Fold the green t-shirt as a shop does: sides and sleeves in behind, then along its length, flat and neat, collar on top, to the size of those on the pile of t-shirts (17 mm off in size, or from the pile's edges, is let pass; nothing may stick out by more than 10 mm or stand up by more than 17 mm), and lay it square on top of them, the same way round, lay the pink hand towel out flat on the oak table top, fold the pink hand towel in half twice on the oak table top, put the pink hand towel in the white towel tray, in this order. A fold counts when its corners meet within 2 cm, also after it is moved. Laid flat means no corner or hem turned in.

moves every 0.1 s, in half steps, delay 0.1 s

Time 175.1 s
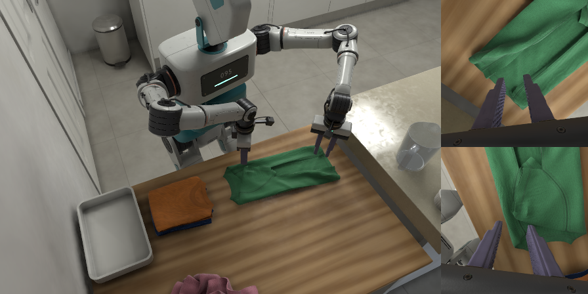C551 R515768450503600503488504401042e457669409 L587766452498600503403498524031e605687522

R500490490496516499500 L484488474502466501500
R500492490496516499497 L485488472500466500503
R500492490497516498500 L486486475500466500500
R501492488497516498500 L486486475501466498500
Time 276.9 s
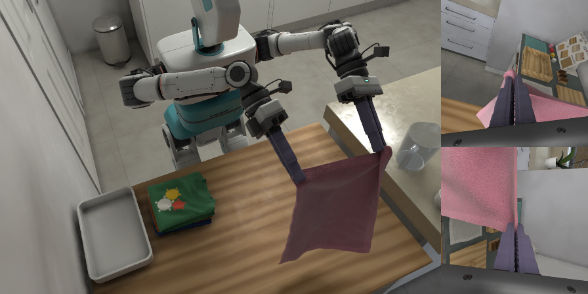C551 R538661353546547424511412453003e439656423 L586661373527549417423459451003e588665492

L504498502512520470500
L502498501512520470500
L502498501511520472500
L502500501511520472500
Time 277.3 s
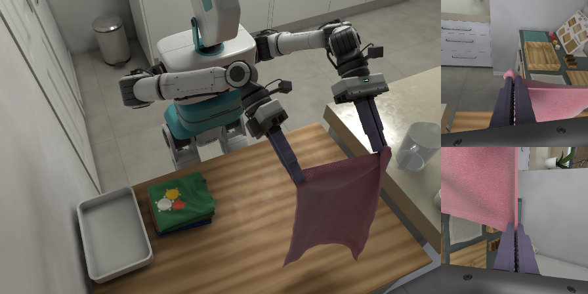C551 R538661353546547424511412453003e439656423 L587661373525550417409484462003e587664492

L504500502512520470500
L504500502512520470500
L502500501511522472500
L502500501511522472500
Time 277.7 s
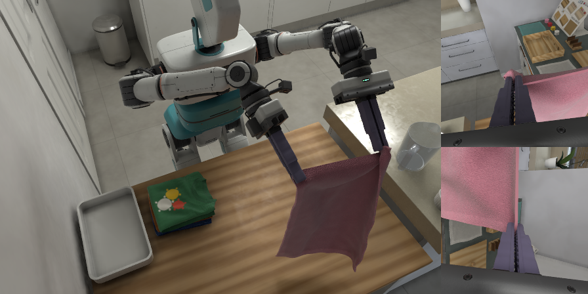C551 R538661353546547424511412453003e439656423 L587661374524552418403504474003e587663492

L504500502512520470500
L502500501510520469500
L502500501510520469500
L504500502511520472500
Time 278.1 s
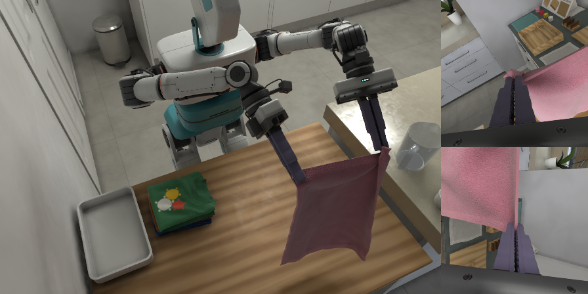C551 R538661353546547424511412453003e439656423 L587661374522554419405529493003e586663491

L504500502511520472500
L504500502511522472500
L504500502511522472500
L504500502509522471500
